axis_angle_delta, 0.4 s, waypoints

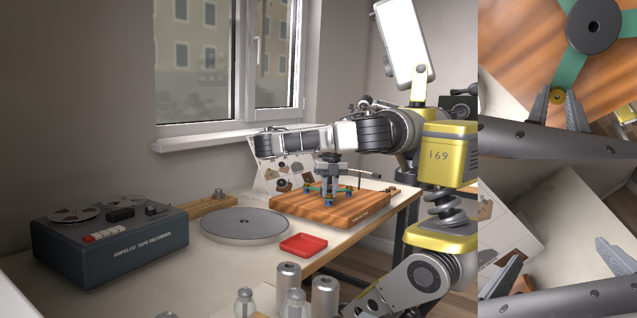R 549 -404 951, 54 -13 -83, -24 -97 0, 110. L 308 20 813, 0 0 -100, -64 -76 0, 23. Base. Camera -435 1052 1172, 76 -62 -19, -63 -77 1

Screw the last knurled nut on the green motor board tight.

right position: 0.0 0.0 0.0
left position: 0.0 0.1 0.0; rotation: 0.01 0.01 -1.00 53.3; gripper: 1.4
base: 0.0 0.0 0.0
